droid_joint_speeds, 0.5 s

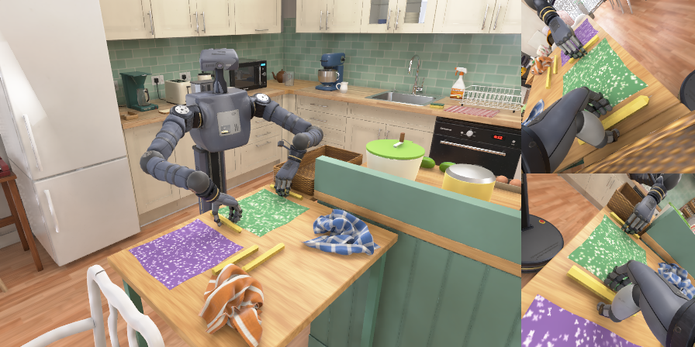R joints 65 47 -57 64 106 -90 -84, 573 -308 15, 1 1 -100, -11 99 1, 38, tips 15 21 124, 21 74 126, 4 73 125, -13 74 122, -28 76 109. L joints 64 26 -65 93 79 -74 -23, 520 21 17, -2 10 -100, -16 98 10, 38, tips 15 -20 124, 21 -73 125, 4 -74 125, -13 -74 122, -28 -75 110. Torso joints 644. Base. Camera 1550 -851 679, -74 54 -40, 59 81 -2

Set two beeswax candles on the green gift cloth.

[0.01, 0.00, -0.01, -0.01, -0.01, -0.02, 0.00, 0.61, 0.000, 0.000, 0.000, 0.000, 0.000, 0.000, 0.000, 0.000, 0.000, 0.000, 0.000, 0.000, 0.000, 0.000, 0.000, 0.00, 0.01, 0.00, 0.01, 0.00, 0.00, 0.00, 0.60, 0.000, 0.000, 0.000, 0.000, 0.000, 0.000, 0.000, 0.000, 0.000, 0.000, 0.000, 0.000, 0.000, 0.000, 0.000, 0.000, 0.000, 0.000, 0.000]
